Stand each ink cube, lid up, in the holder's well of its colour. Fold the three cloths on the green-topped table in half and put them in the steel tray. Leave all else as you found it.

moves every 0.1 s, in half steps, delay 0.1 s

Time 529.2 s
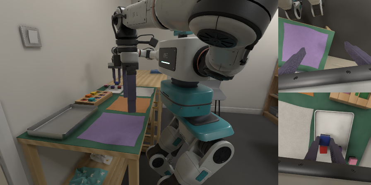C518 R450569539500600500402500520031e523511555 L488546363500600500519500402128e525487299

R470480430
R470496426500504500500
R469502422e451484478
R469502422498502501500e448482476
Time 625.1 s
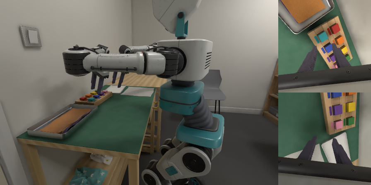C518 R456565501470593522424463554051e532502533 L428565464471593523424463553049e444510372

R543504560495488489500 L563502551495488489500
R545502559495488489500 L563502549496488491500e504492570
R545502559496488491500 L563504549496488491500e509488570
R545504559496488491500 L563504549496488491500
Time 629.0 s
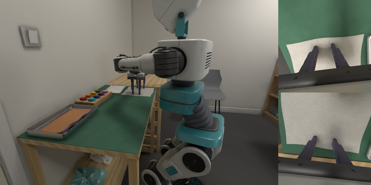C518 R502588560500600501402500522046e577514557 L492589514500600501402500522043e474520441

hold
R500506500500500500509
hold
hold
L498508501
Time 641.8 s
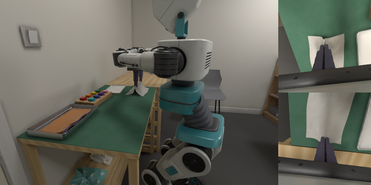C518 R502570560498600500402498521002e579508557 L492570514499600502402498521002e473512441

R500430496501500502500 L499430494499500503500e504456498
R499432483501502502500 L495434483500502504500e493460488
R499440468502504504500 L488442468500504504500e482462477
R496458451502508506500 L482458453501508506500e466462462
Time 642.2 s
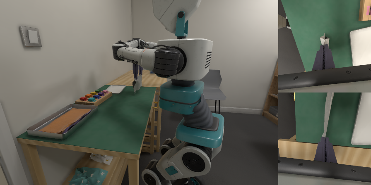C518 R502555558496600501403496523002e578503557 L491555511496600502403496522002e473503440

R494472441503512507500 L478470444501510508500e457466451
R493482433501512508500 L478482438501512506500e456476449
R495490433501512508500 L478490438501512506500e459488450
R495492439501510506500 L478492444501510506500
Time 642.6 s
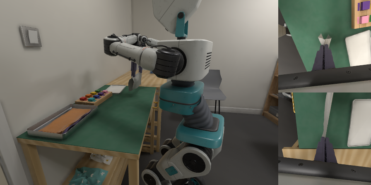C518 R501549544491600504405490530002e579500556 L486549499491599504405490530002e465496430

R498494449500508504500 L481492451501508506500
R497496462502506504500 L488496466498506505500
R497498477502506504500 L493498479
R498500490 L496498491498502501500
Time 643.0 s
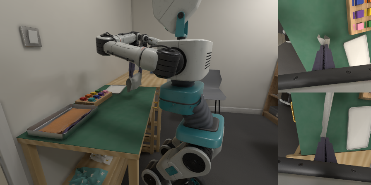C518 R500547535488599506407486535002e577499556 L483548490487599506407486535002e458495421

Re502494499
L499500498
hold
hold
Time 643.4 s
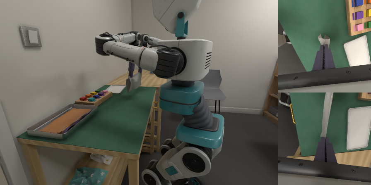C518 R500547534487599506408486536002e577498556 L483547490487599505408486536002e458495421

hold
hold
B500500501
B500500508
B500500521
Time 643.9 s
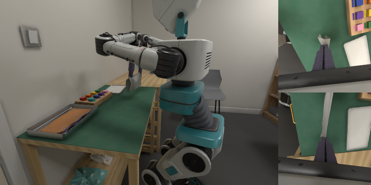C518 R500547534487599505408486536002e577498556 L483547490487599505408486535002e457495420

B500500536
B500500549
R497500499 B500500559
L498500496 B500500567
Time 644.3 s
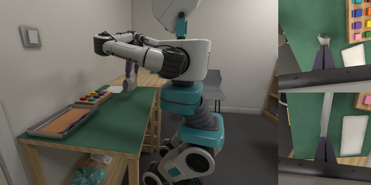C518 R490547527487599504405486527002e564498556 L476547481487599504404486526002e458495410

R499500498500498500500 B500500571
L499500498 B500500572
B500500570
L500500500 B500500564
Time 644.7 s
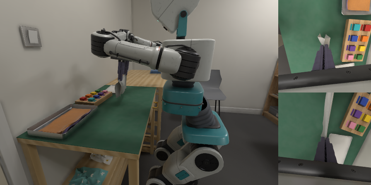C518 R469548508486599501401486506002e536498553 L466548461486599501401486506002e463495387

B500500555
R501500502 B500500544
L501500502 B500500531
R502500504 B500500515
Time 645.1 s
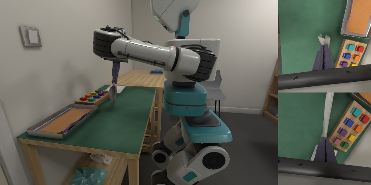C518 R455548489486599499402486487002e511498545 L461548442486599499402486487002e472495369

R502500504500502500500 L501500502
hold
hold
hold
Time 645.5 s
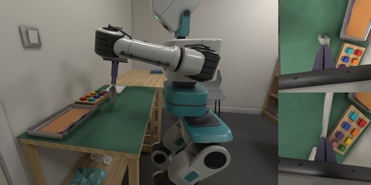C518 R455548488486599498402486487002e511498545 L461548441486599498402486486002e472495368

R500500500 L500500500
hold
hold
hold
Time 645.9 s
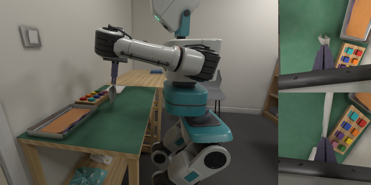C518 R455548488486599498402486487002e511498545 L461548441486599498402486486002e472495368

hold
hold
hold
hold
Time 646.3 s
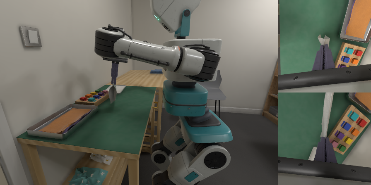C518 R455548488486599498402486487002e511498545 L461548441486599498402486486002e472495368

hold
R498500494 L498500494
R497500488501502502500 L493500488501502502500
R492500477499504503500 L485500476501504502500
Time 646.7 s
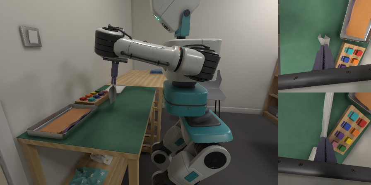C518 R454548487486599498402486487002e510498544 L460548440486599498402486486002e472495367

R488500466500506504500 L481500467500506504500
R485500456500506504500 L475498456500506504500
R484498448501508506500 L472498449501508506500
R480498443501510506500 L467500444499510507500
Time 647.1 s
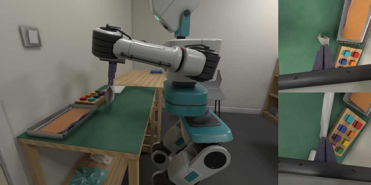C518 R452548481484599499402484491002e506497541 L456547434483599499402483490002e472496361

R478498440501510508500 L466500441499510507500
R479500435499510509500 L462500438499510507500
R479498435499510509500 L462498436499510507500
R479498435499510507500 L462498436499510509500
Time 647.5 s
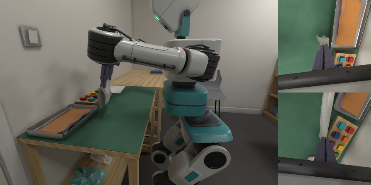C518 R448547468478598501402478498002e498495532 L449547421478598501402478498002e473498348

R479498435499510509500 L463498435499510509500e520506435
R479500435499510509500 L463498435499510507500e521506439
R479498435499510509500 L462498438501510506500e524504444
R478498438499510509500e477486440 L462500438501510508500
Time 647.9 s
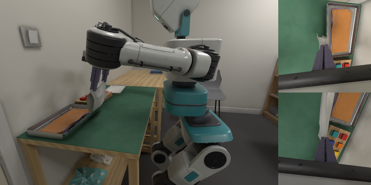C518 R443547454473596503404473506002e491493520 L440547407473596503404472505002e477499334

R478498438501510508500e480484439 L462498438499510509500
R474498439499510509500 L459498439499510509500
R469502444499510509500 L454502444499510509500
R460504452499510509500 L446504451499510509500
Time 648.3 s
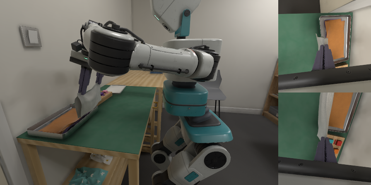C518 R437547438467594506407467514002e485490503 L431547392467594506407466513002e484502321

R452506460500510511500 L440504461500510511500
R441508473501506513500 L432506473501506513500
R435510485501502513500 L428510485501502513500
R429512498501500513500 L426512499501500513500
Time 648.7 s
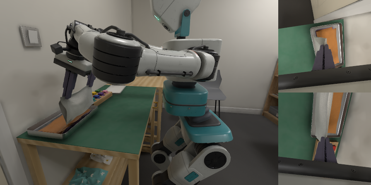C518 R427548431462592509410461519002e483491494 L419548385461592508410460518002e485504319

R427512507501498513500 L425512508503500512500
R428512514502498510500 L427512512503500512500
R430512515502500510500 L428510514503500512500
R434512513502500510500 L432510514502500510500e484506529
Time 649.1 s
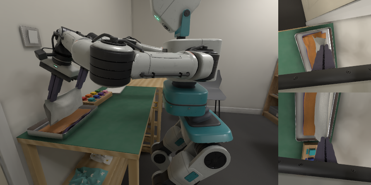C518 R412551432455589510413454518002e482494489 L403551386454588510413453518002e482507324

R438510514502500510500 L440510513502500510500e484500529
R448508511502500510500 L448508511500498511500
R456506510501500508500 L456506510501498508500
R470504506501500506500 L470504506
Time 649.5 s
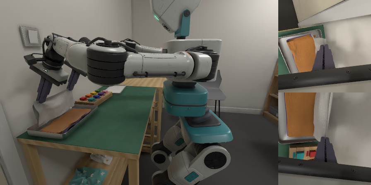C518 R398553435449585511417448518002e481498485 L389553388449585511417447517002e478508330

R482504503 L482502503502500504500
L492500501
R498500501
hold
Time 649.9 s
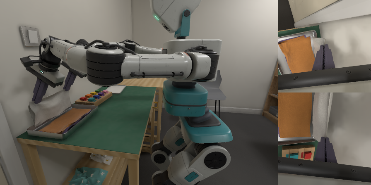C518 R394554436447584512418446517002e481499483 L385554390446584511418445516002e477509333

hold
hold
hold
hold
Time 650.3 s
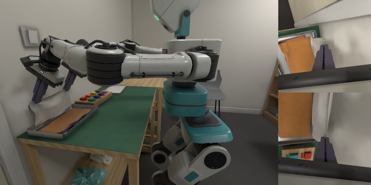C518 R394554436447584512418446517002e481499483 L385554390446584511418445516002e477509333

hold
hold
hold
hold
R500504500 L500506500
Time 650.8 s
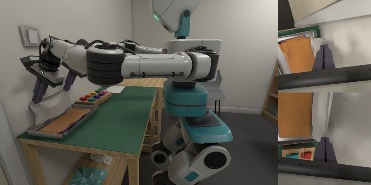C518 R394554436447584512418446518002e481499483 L385554390446584511418445516002e477509333

R502510499 L502512499
R503518497 L503520497
R506522498 L505524496
R514524496 L512524497
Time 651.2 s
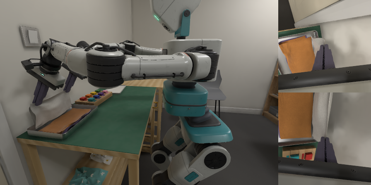C518 R394557435447584512418446517002e481500483 L385557389447584511418445516002e477510332

R520522496499500498500 L518522497499502498500
R524520494 L522520495
R524520494501500497500 L524520494498500496500
R524520496500500496500 L526520495
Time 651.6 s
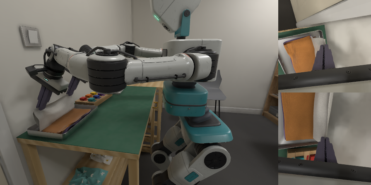C518 R399561434447584511417446518002e480501486 L389561388447584511417446517002e479512329

R524518496 L526520495499500498500
R524518494498500496500 L524520496500500496500
R524520494 L522520495
R524522496498500496500 L522520495498500496500
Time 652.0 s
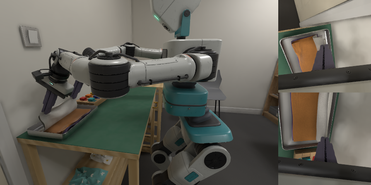C518 R404566433450586511416449518002e480503488 L395566387450586511416449517002e481515325

R524522496 L524520496
R523522497500500496500 L524522496498500496500
R522522495 L522522495500500496500
R524522494498500496500 L522522495500500496500
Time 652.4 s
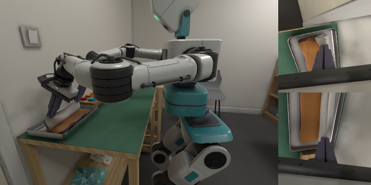C518 R409570432452587510415451518002e480504489 L400570386452587510415450518002e482516323

R524522496498502496500 L523522497
R522522495500500496500 L522522495498500496500
R522522495500500496500 L524524494499500494500
R524524494498500494500 L524524494499500494500e507500491
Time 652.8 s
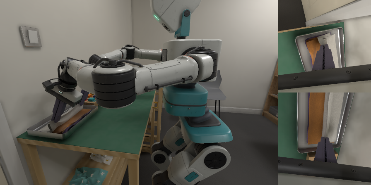C518 R414575431454588510414453518002e480506490 L405575385454588510414453518002e484518321

R522524495498500494500 L523524497498500496500
R522522495500500496500 L520520496498500496500
R520520496500500496500 L520522496499500494500
R516516497498500496500 L516516497
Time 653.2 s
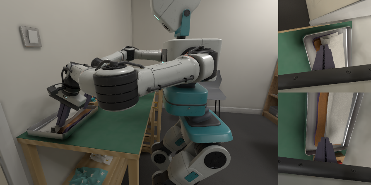C518 R419580430457590510412456519002e480508491 L409580384457590509412456518002e485518319

R510512498 L510512498
hold
L502502499
hold
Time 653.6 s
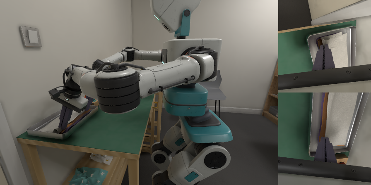C518 R421582430459591509411458519002e480509491 L411582384458590509411457518002e486519318

hold
R501500502500500500518 L500500500500500500518
hold
hold
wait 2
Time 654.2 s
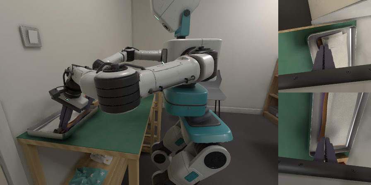C518 R421582430459591509411458519014e480509491 L411582384458590509411457518008e486519318

hold
hold
R502496499 L502496499
R504492498 L504492498
R506486498 L506486499
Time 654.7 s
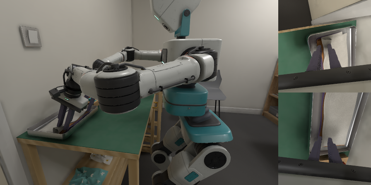C518 R421581430459591509411458519020e480509491 L412582384458590509411457518020e486519318

R508480499500500500504 L508480499500500500504
R512472497 L512472497
R515466496500500500516 L514466498500500500516
R520460496 L518458497
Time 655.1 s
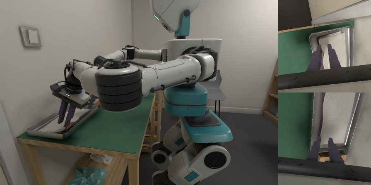C518 R423576429458591509412457519034e480506492 L414577383458590509411457518021e487518317

R522454495500500500524 L522452495499500498530
R524444494 L525446493
R528440494502500499528 L528440494500500500528
R530438494 L528438494
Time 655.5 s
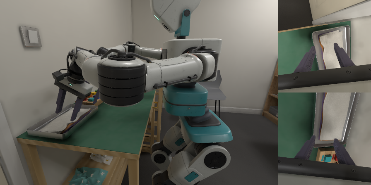C518 R428566428458590509412457519070e481501493 L419566382458591509411458518071e488514314

R528436494499500498529 L528438494500500500528e509468492
R528440494 L528440494
R526444495500500500522 L526444495499500498522
R522450495 L522450495
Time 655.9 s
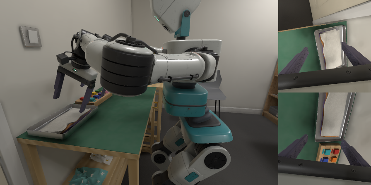C518 R434552427459591508411458519120e483494493 L425552381458590509412457518120e491508312

R517458495 L520458496
R514470498 L516468497
R512476497 L510478498
R506486499 L504486498
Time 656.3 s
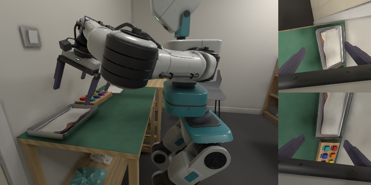C518 R438544426458590509411457519128e484489493 L429544380459591509411458518128e492504311

R502494499 L502494499
hold
hold
L500500500
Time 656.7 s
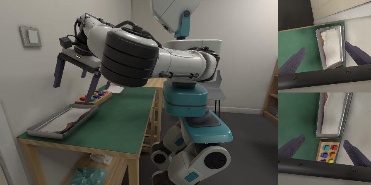C518 R439542426459591509411458519128e484488493 L430543380459591509411458518128e492503311

hold
hold
hold
hold
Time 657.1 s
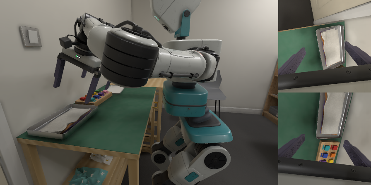C518 R439542426458591509411458519128e484488493 L430543380459591509411458518128e492503311

hold
hold
hold
hold
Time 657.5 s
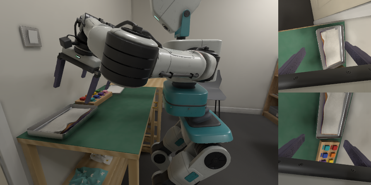C518 R439542426458591509411458519128e484488493 L430543380459591509411458518128e492503311

done
